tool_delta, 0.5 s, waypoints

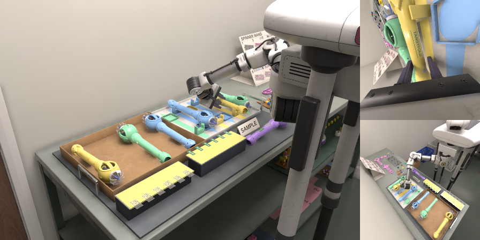R 193 614 1371, 59 59 55, -43 81 -40, 38. Base. Camera 663, 0 46 89, 100 0 0

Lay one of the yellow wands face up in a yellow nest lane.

R499496500424500501500 B500500500
